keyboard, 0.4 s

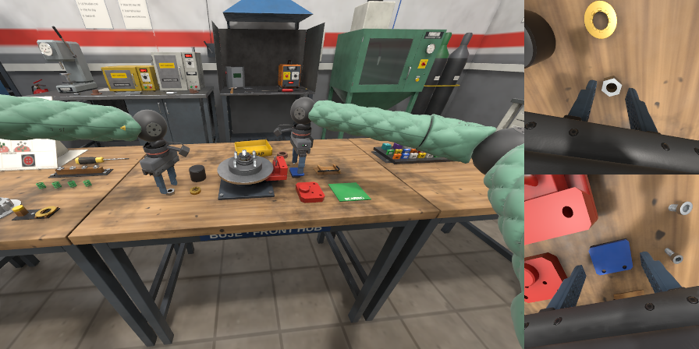R 141 366 664, 0 100 0, -10 0 100, 78. L -319 377 535, 0 100 0, -26 0 -97, 42. Base. Head -6 31. Camera 409, 0 53 85, 100 0 0

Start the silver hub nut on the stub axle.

L> f16
